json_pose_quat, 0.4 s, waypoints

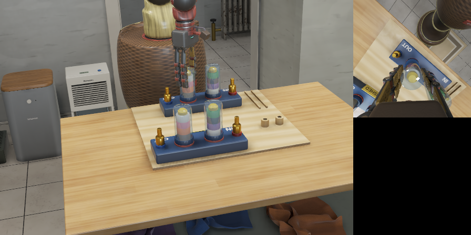R 445 -232 127, 0 -1 -100, -31 95 -1, 53. Base. Camera 1724 -1244 769, -72 54 -44, 62 78 -6
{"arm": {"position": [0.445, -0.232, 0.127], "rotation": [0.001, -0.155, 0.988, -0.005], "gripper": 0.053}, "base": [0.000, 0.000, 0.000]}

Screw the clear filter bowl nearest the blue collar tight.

{"arm": {"position": [0.444, -0.233, 0.127], "rotation": [0.002, -0.144, 0.990, -0.004], "gripper": 0.068}}
